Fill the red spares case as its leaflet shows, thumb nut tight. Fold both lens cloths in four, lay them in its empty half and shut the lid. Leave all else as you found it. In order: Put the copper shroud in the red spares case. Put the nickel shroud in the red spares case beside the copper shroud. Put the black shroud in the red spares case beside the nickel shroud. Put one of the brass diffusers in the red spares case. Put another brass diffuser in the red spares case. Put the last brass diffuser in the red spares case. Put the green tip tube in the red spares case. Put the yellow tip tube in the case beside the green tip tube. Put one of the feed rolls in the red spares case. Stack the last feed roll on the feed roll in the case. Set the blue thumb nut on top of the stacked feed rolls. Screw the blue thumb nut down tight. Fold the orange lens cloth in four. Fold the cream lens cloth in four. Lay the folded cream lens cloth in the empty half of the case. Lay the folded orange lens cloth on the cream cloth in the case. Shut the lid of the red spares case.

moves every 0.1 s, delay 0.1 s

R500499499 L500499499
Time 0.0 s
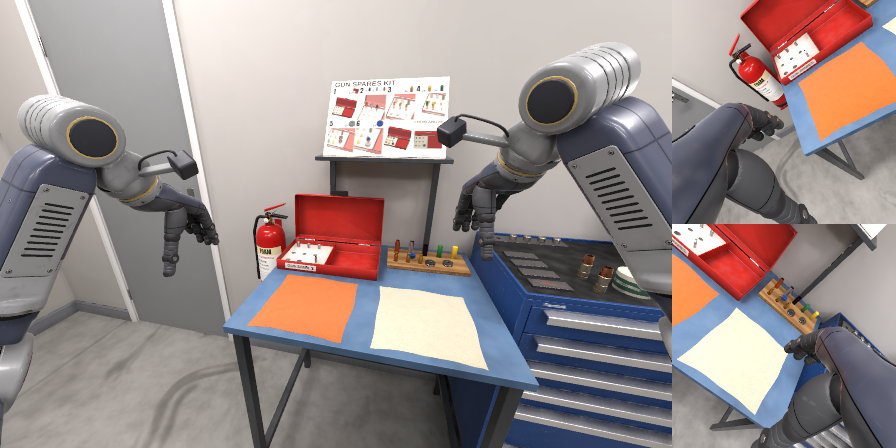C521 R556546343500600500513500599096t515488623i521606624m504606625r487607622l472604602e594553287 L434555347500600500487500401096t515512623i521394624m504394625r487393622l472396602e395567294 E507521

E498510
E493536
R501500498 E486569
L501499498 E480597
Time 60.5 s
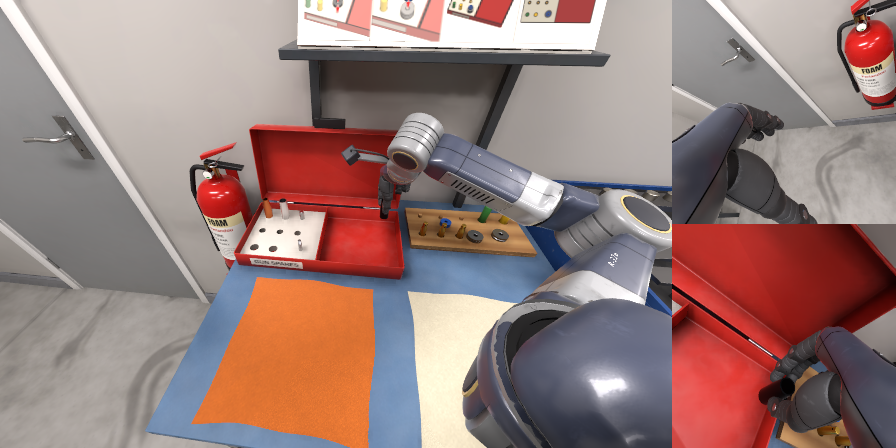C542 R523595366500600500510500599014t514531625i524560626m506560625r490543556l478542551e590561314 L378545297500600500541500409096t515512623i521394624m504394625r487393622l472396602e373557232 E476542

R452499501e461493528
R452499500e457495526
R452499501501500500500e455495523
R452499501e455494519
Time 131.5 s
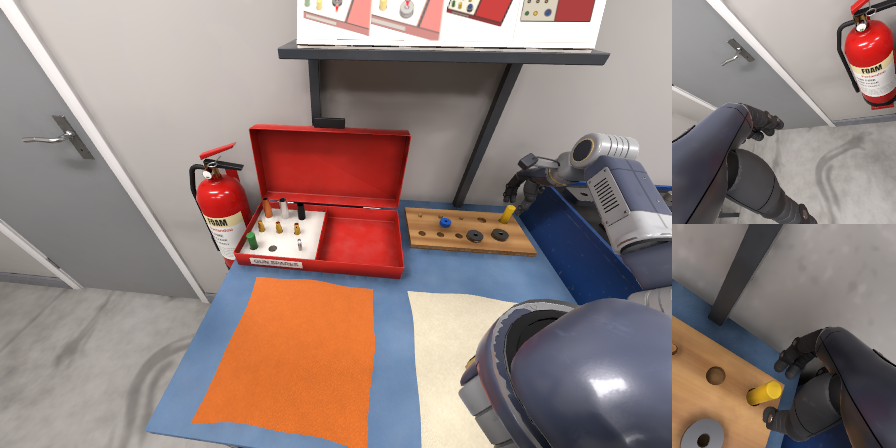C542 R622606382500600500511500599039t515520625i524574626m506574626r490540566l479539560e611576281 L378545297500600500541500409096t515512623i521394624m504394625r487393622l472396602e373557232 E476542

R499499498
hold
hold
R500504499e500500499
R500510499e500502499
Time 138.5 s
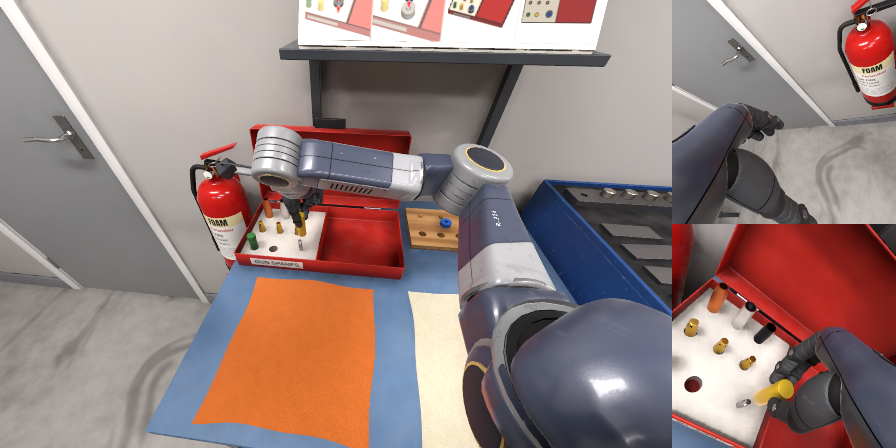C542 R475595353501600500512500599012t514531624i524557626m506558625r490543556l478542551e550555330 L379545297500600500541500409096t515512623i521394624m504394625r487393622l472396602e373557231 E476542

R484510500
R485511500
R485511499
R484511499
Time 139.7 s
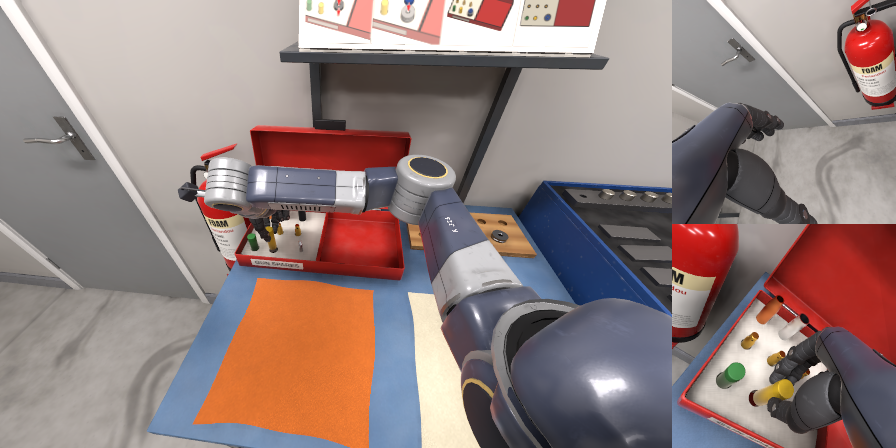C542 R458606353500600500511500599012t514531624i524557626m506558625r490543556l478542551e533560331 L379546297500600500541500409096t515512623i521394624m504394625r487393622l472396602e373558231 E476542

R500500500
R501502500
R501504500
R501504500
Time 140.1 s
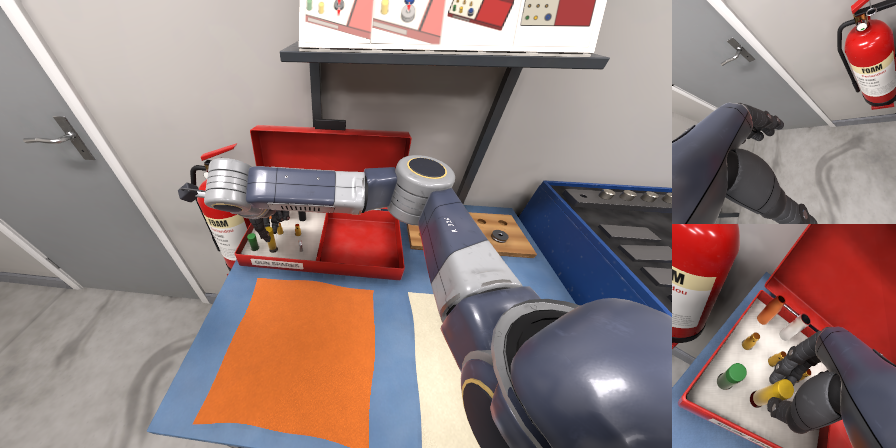C542 R458606353500600500511500599012t514531624i524557626m506558625r490543556l478542551e533561331 L379546297500600500541500409096t515512623i521394624m504394625r487393622l472396602e373558231 E476542

R501504500
R501504499
R501505499
R501505499
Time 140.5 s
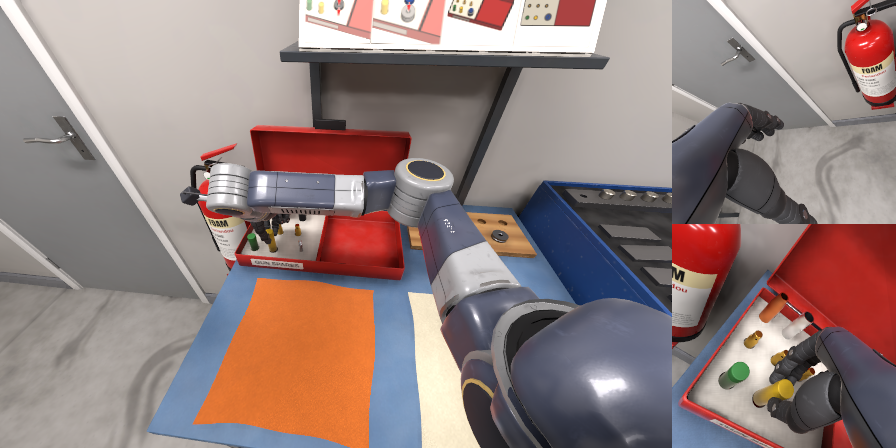C542 R458609353500600500511500599012t514531624i524557626m506558625r490543556l478542551e533562331 L379546297500600500541500409096t515512623i521394624m504394625r487393622l472396602e373558231 E476542

R502504500
R502504500
R501504499
R501504499
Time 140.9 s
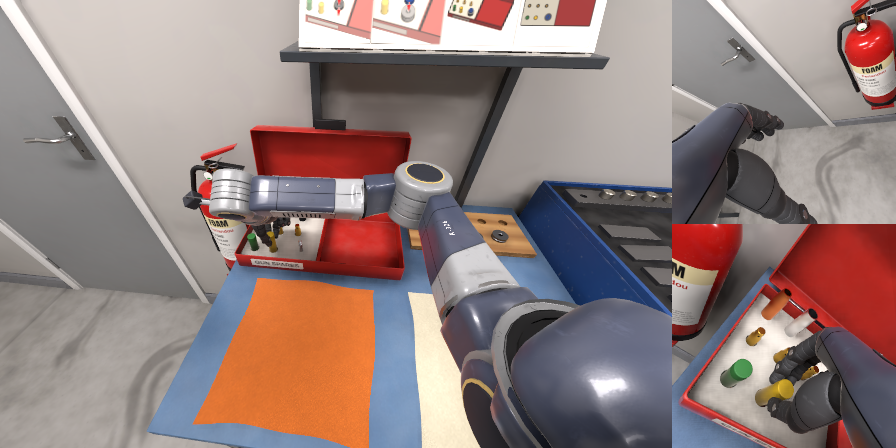C542 R458611354500600500511500599012t514531624i524557626m506558625r490543556l478542551e533563331 L379546297500600500541500409096t515512623i521394624m504394625r487393622l472396602e373558231 E476542

R501505499
R501505499
R501503499
hold
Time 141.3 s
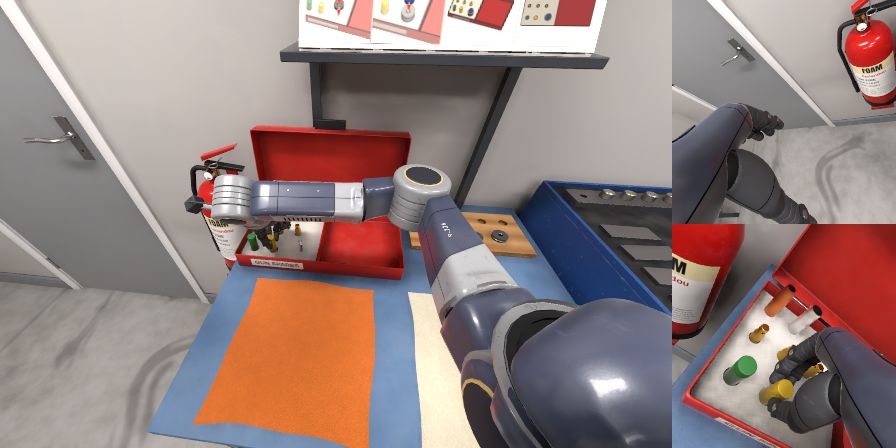C542 R458613353500600500511500599012t514531624i524557626m506558625r490543556l478542551e533564331 L379546297500600500541500409096t515512623i521394624m504394625r487393622l472396602e373558231 E476542

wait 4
R502500500t503514496i498488495
R503500500
hold
hold
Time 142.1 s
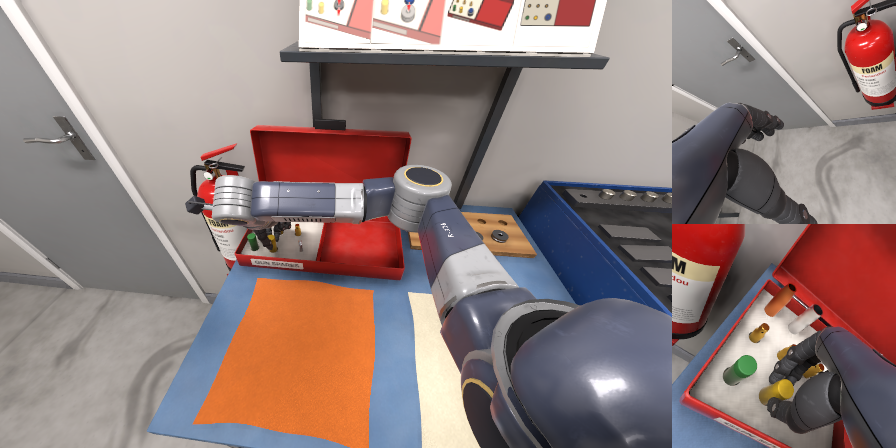C542 R458613354500600500511500599011t514530624i525556625m506558625r490543556l478542551e534565331 L379546297500600500541500409096t515512623i521394624m504394625r487393622l472396602e373558231 E476542

hold
Rt502507498i498495498m500498499
Rt500501500i499500500m500500501
Rt500499500i500501500m500502500
Rt500498500i500502500m500503500
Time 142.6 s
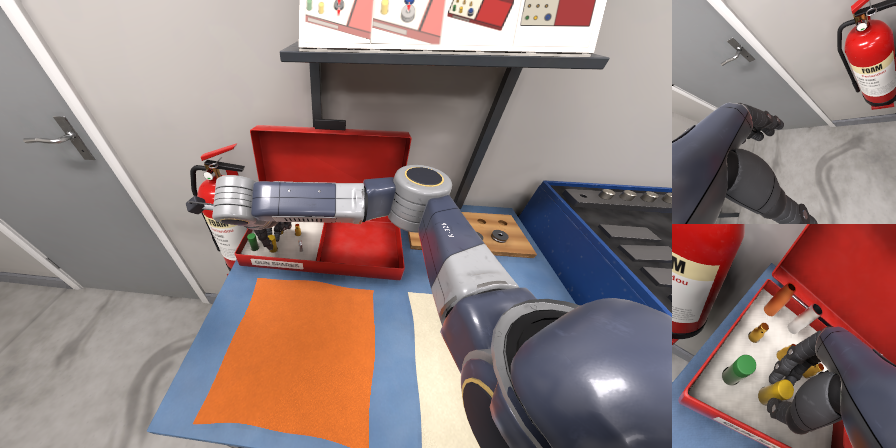C542 R458613354500600500511500599013t514530624i525557626m506558626r490543556l478542551e534565331 L379546297500600500541500409096t515512623i521394624m504394625r487393622l472396602e373558231 E476542

Rt500496500i500503500m500504500
Rt501493500i501511500m500509500r500499502l500499501
Rt501492500i500513500m500510500r500500504l501498505
Rt501497500i499510500r500499504l500499503
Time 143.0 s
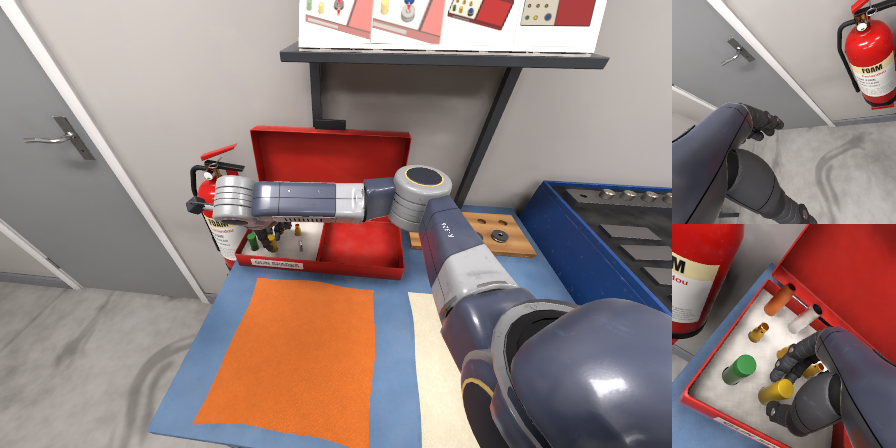C542 R458614354500600500511500599022t514525625i525562626m506564626r490543556l478542551e534565331 L379546297500600500541500409096t515512623i521394624m504394625r487393622l472396602e373558231 E476542

Ri499504500r500497504l501498503
Rr500498504l501498503
Rr500499505
Rl500500502
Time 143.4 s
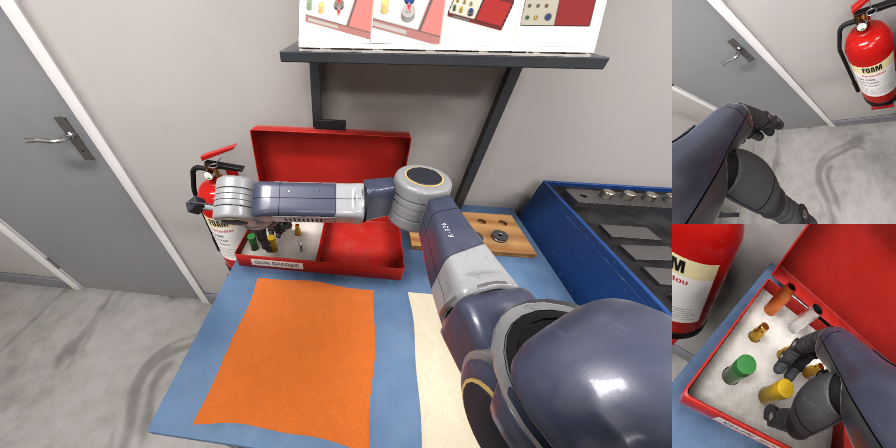C542 R458614354500600500511500599034t515522625i524571626m506571626r490540562l479539556e534565331 L379546297500600500541500409096t515512623i521394624m504394625r487393622l472396602e373558231 E476542

Rl500500501
Rr500500501l500500501
Rl500500501
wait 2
R501492500e499493500 Le500500500
R501485500
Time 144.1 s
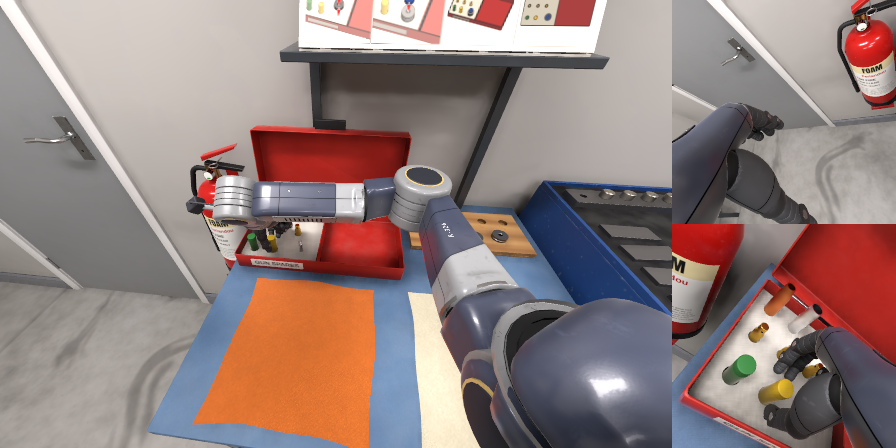C542 R458613354500600500511500599034t515522625i524571626m506571626r490540566l478539559e534565331 L379546297500600500541500409096t515512623i521394624m504394625r487393622l472396602e373558231 E476542

R501482499
R501482499
R501482499
R503482499t500497500i500503500m500503500
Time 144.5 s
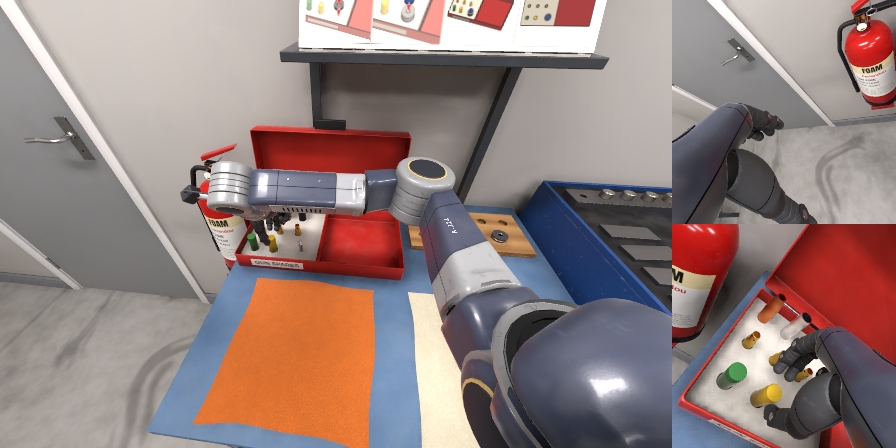C542 R458606354500600500511500599034t515522625i524571626m506571626r490540566l478539559e534560331 L379546297500600500541500409096t515512623i521394624m504394625r487393622l472396602e373558231 E476542

R511483500t500489500i500511500m500511500
R520485500e516490500
R524486499
R526486499
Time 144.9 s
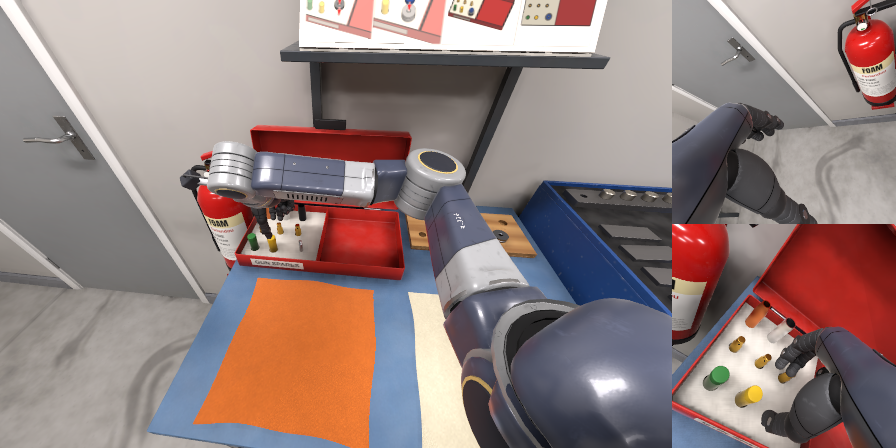C542 R462599354500600500511500599051t515514625i524580626m506580626r490540566l478539559e538556331 L379545297500600500541500409096t515512623i521394624m504394625r487393622l472396602e373557231 E476542

R534490502500497500500
R543497504500494500500
R548500505500494500500e551505493
R548500506499494500500e553502488
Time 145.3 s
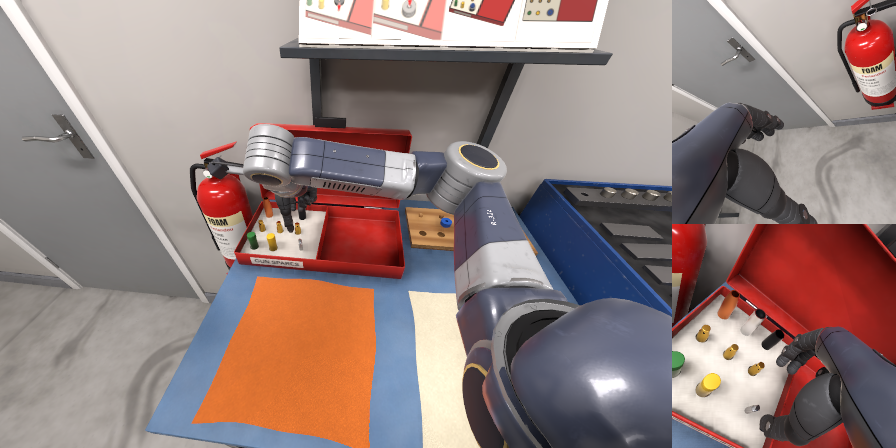C542 R476594355500600501507499600056t515511625i524582626m506582626r490540566l478539559e553555330 L379545297500600500541500409096t515512623i521394624m504394625r487393622l472396602e374556232 E476542

R547500506499493500500
R547500505500493500500
R547499505500493500500
R547499506500493500500e545510473
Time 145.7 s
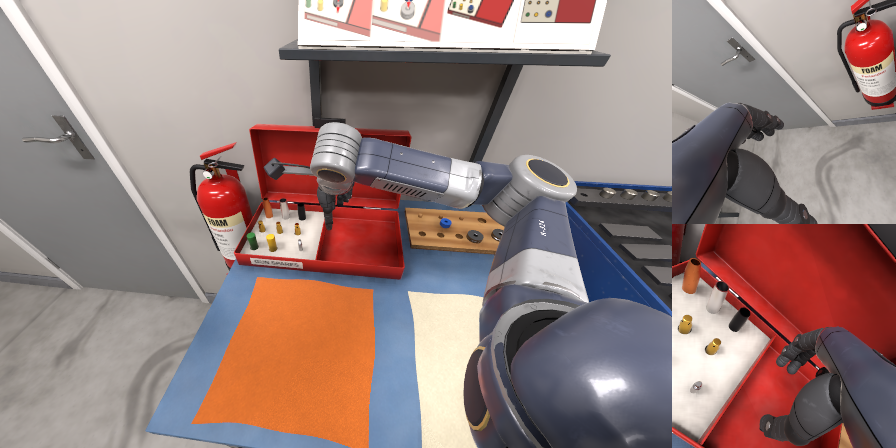C542 R497595357500600500497500600056t515511625i524582626m506582626r490540566l478539559e575558323 L379545297500600500541500409096t515512623i521394624m504394625r487393622l472396602e373557231 E476542

R547500506500494500500e542509470
R547500505500494500500e538511469
R547499505500493500500e534511466
R547499505500493500500
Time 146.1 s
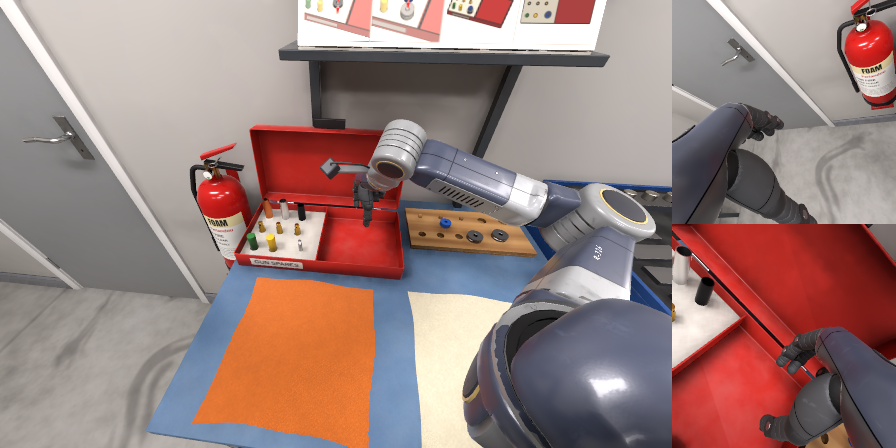C542 R517595360500600500487500599056t515511625i524582626m506582626r490540566l478539559e594563310 L379545297500600500541500409096t515512623i521394624m504394625r487393622l472396602e373557231 E476542

R547500505500494500500
R546500505500494500500
R545501503e517510470
R544502501e515508471
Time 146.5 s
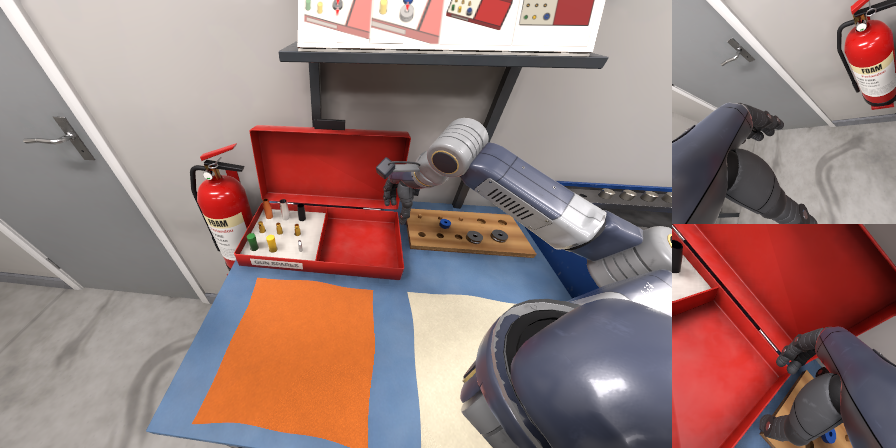C542 R537596363500600500477500597056t515511625i524582626m506582626r490540566l478539559e606570295 L378546297500600500541500409096t515512623i521394624m504394625r487393622l472396602e373558231 E476542

R544503500e511509474
R544503499e509509475
R544503499e507508477
R543503500e506509478
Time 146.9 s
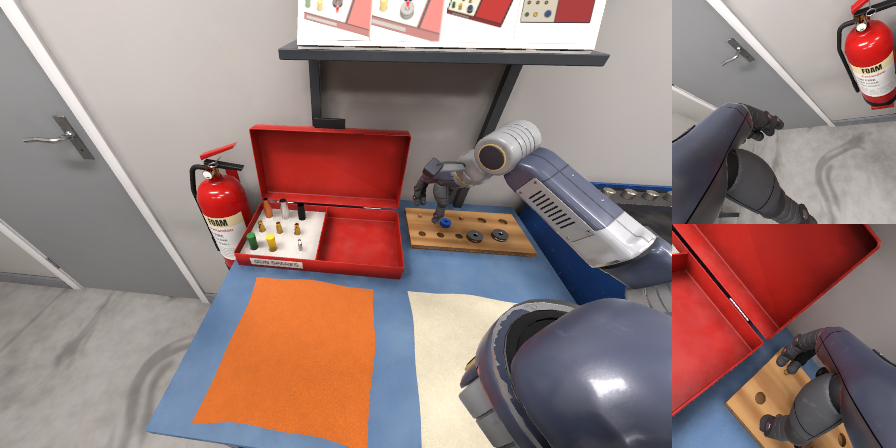C542 R557597364500600500476500597056t515511625i524582626m506582626r490540566l478539559e611573283 L378545297500600500541500409096t515512623i521394624m504394625r487393622l472396602e373557232 E476542

R543503500e504507482
R543503499e504505482
R544502499
R542504500
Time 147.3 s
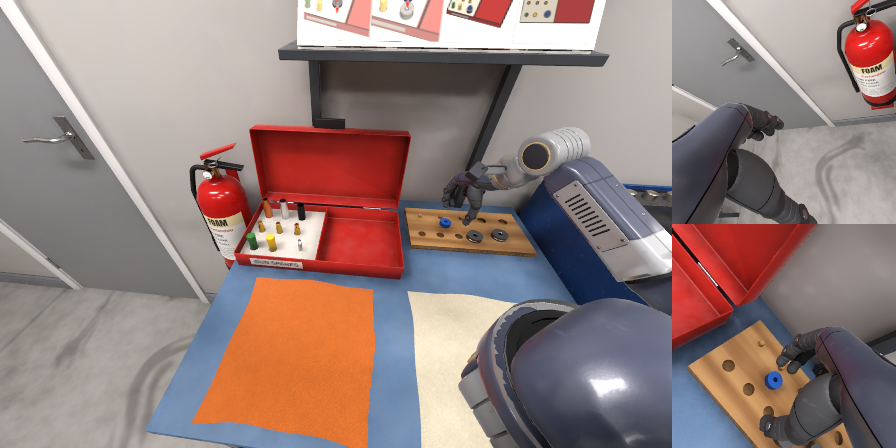C542 R576598364500600500476500597056t515511625i524582626m506582626r490540566l478539559e613577273 L378545297500600500541500409096t515512623i521394624m504394625r487393622l472396602e373557232 E476542

R529512500
R515520500
R510524501
R509524501e498511495
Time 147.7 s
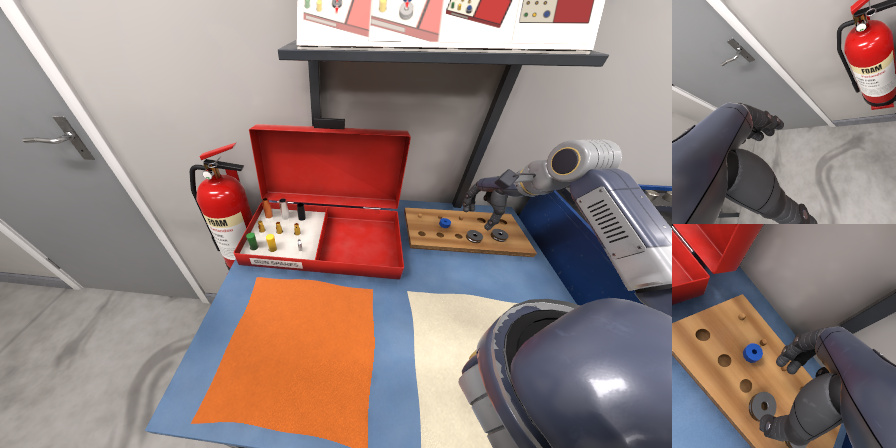C542 R589605364500600500476500597056t515511625i524582626m506582626r490540566l478539559e613583269 L378545297500600500541500409096t515512623i521394624m504394625r487393622l472396602e373557232 E476542

R509524500e498510495
R509522500e497511496
R505513500e498507498
R501504499
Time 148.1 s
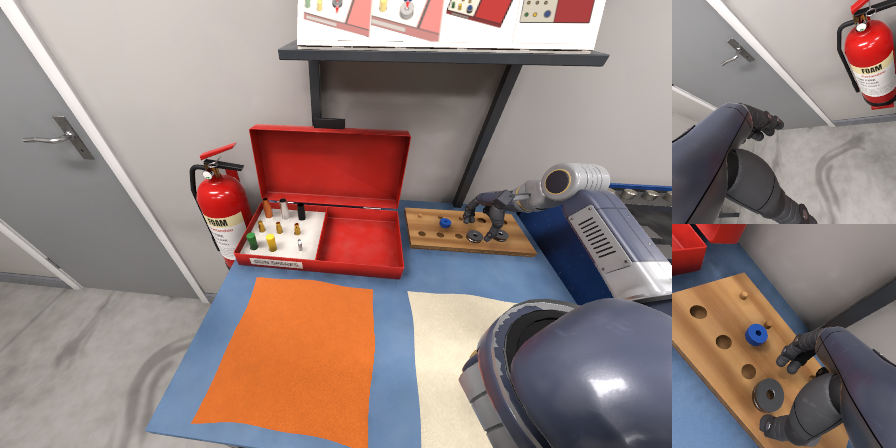C542 R593614365500600500477500597056t515511625i524582626m506582626r490540566l478539559e612586267 L378545297500600500541500409096t515512623i521394624m504394625r487393622l472396602e373557232 E476542

hold
hold
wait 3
R499499499
hold
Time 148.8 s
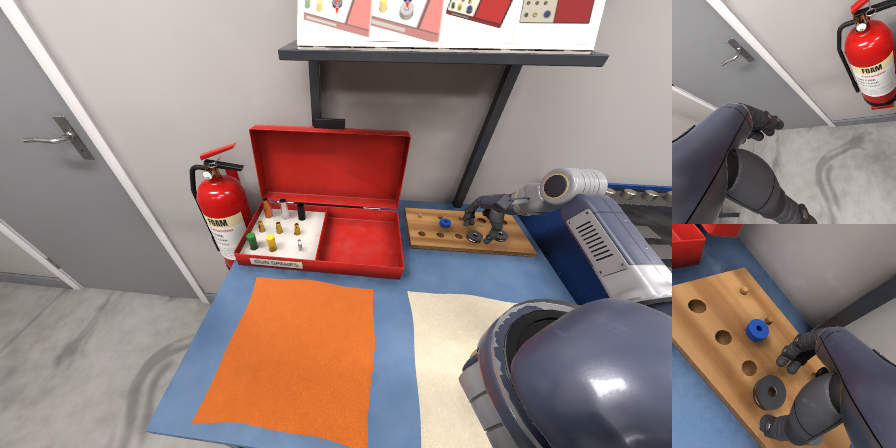C542 R593615365500600500477500597056t515511625i524582626m506582626r490540566l478539559e612587267 L378545297500600500541500409096t515512623i521394624m504394625r487393622l472396602e373557232 E476542

hold
R500499499
hold
R500501499
R500503499
R500504499
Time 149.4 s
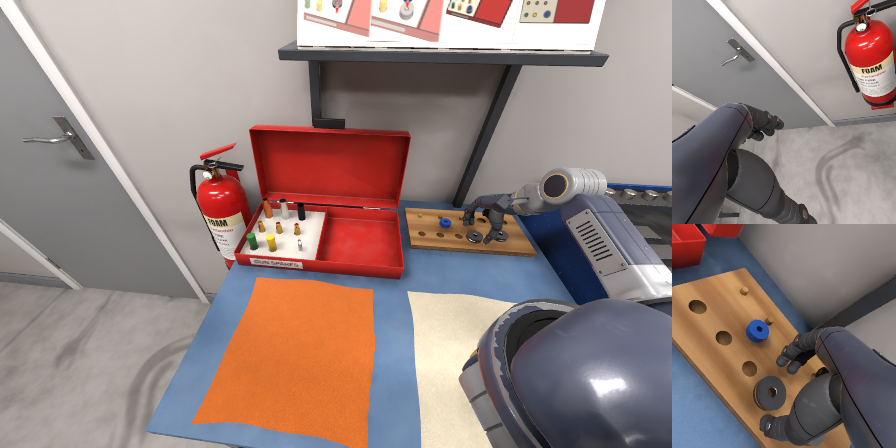C542 R593615365500600500477500597056t515511625i524582626m506582626r490540566l478539559e612587267 L378545297500600500541500409096t515512623i521394624m504394625r487393622l472396602e373557232 E476542

R500504499
R500504498
R500504498
R500504499
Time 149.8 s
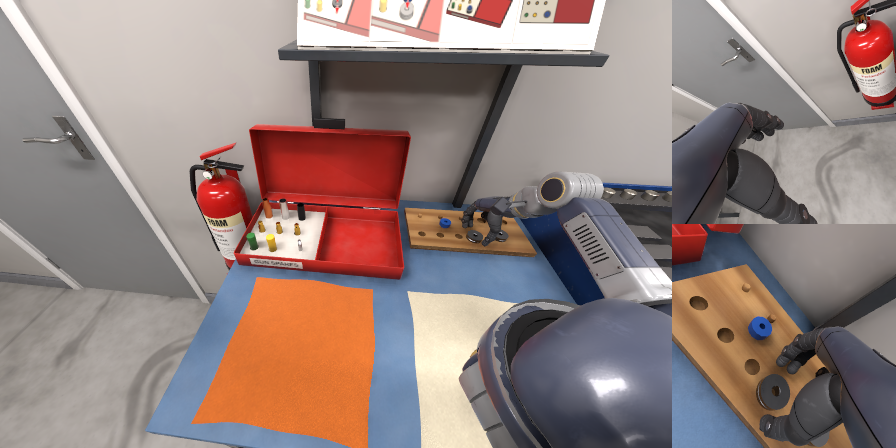C542 R593618365500600500477500597056t515511625i524582626m506582626r490540566l478539559e612588267 L378545297500600500541500409096t515512623i521394624m504394625r487393622l472396602e373557232 E476542

R500504499
hold
hold
hold
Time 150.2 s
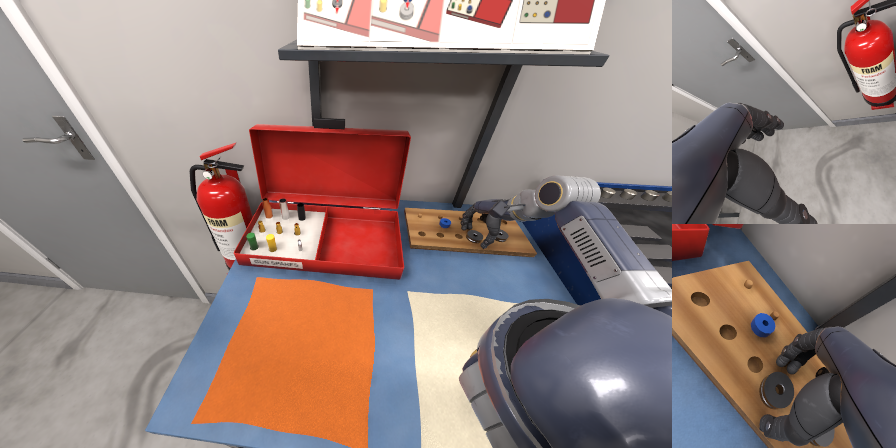C542 R593619365500600500477500597056t515511625i524582626m506582626r490540566l478539559e611589266 L378545297500600500541500409096t515512623i521394624m504394625r487393622l472396602e373557232 E476542

Rt500507500i499495500m500494500
R500500499
Rt500507500i500495500m500494500
Rt500505500i500494500m500494500
Rt500504500i500494500m500494500
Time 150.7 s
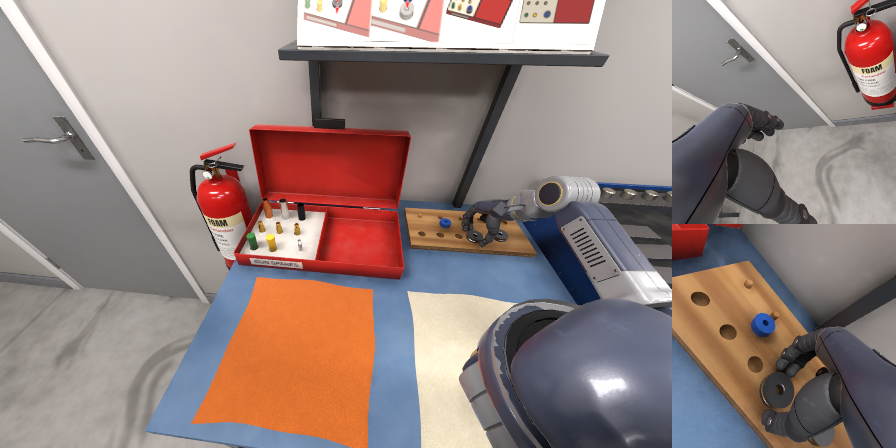C542 R593619365500600500477500597043t515518625i524577626m506576626r490540566l478539559e611589266 L378545297500600500541500409096t515512623i521394624m504394625r487393622l472396602e373557232 E476542

Rt500504500i500494500m500494500
Rt500505500i500494500m500494500
Rt500500499i500494500m500499500
Rt500504499i500498499m500497499
